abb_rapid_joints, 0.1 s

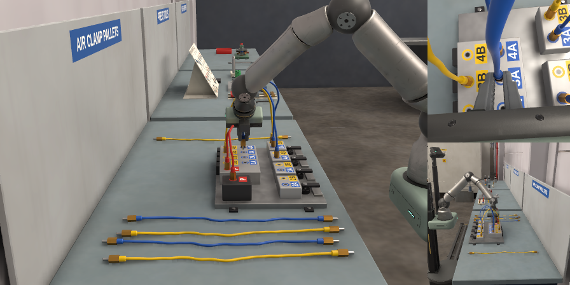R joints -10 39 -36 101 -20 36 88, 544 -274 113, 0 -57 -82, -100 -1 1, 11. Torso joints 482. Base. Camera 587 1189 552, 3 -95 -30, -100 -3 -2
MoveAbsJ [-10.3,39.4,-36.0,101.2,-19.6,35.9,87.7], vmax, fine, tool0;
g_MoveTo 10.8;
Set_torso [482.0];
Set_base [0.0,0.0,0.0];

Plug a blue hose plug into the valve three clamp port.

MoveAbsJ [-10.3,39.7,-36.0,101.4,-19.5,35.6,87.8], vmax, fine, tool0;
g_MoveTo 0.4;
Set_base [0.0,-0.1,0.0];
